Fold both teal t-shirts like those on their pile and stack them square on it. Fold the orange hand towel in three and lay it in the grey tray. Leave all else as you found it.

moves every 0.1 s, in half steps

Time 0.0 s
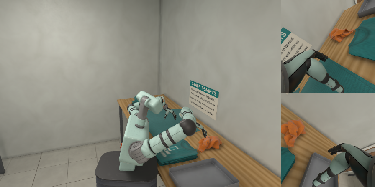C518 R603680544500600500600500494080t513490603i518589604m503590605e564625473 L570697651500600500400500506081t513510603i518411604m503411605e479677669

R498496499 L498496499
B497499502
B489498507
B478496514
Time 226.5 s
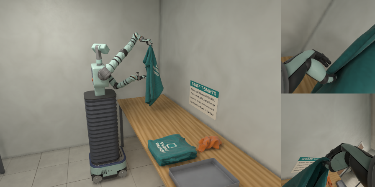C518 R532541800548588501578458454000t515536603i517547605m503544603e456554759 L526636813597513480480500402033t513483604i518438605m504438605e422666831

hold
hold
hold
hold
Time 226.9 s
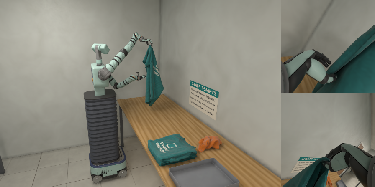C518 R532541800548588501578458454000t515536603i517547605m503544603e456554759 L526636813597513480480500402033t513483604i518438605m504438605e422666831

hold
hold
hold
hold
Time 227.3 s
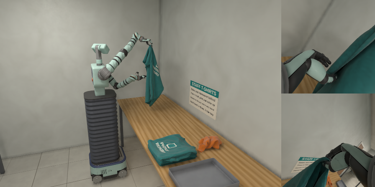C518 R532541800548588501578458454000t515536603i517547605m503544603e456554759 L526636813597513480480500402033t513483604i518438605m504438605e422666831

hold
hold
hold
hold
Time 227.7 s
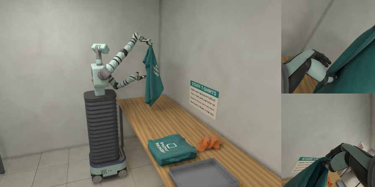C518 R532541800548588501578458454000t515536603i517547605m503544603e456554759 L526636813597513480480500402033t513483604i518438605m504438605e422666831

hold
hold
hold
hold
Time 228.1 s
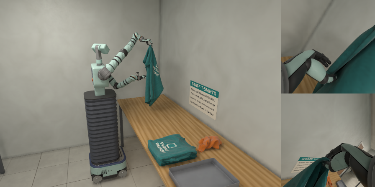C518 R532541800548588501578458454000t515536603i517547605m503544603e456554759 L526636813597513480480500402033t513483604i518438605m504438605e422666831

hold
L502498499t500499500i500501500m500502500
L504498501t500497500m500501500
L505496503t501491498i500506499m500503499
L505496503t500496500i500504500m500504500
